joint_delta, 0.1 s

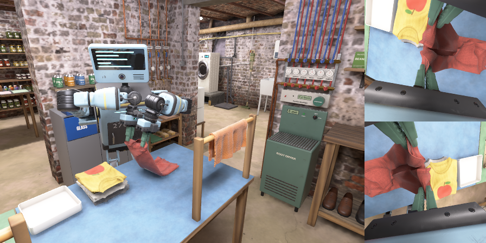R joints 142 16 -95 99 99 -100 54, 484 -67 1052, 19 -24 -95, 40 -86 30, 7. L joints 126 10 -78 67 101 -90 -95, 579 -16 1052, 1 -30 -95, -44 86 -28, 5. Torso joints 386. Base. Camera 1490 -246 1478, -86 41 -32, 43 90 1

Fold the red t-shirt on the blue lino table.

R490496481514475502511499 L475512503524483536502495 B500500500
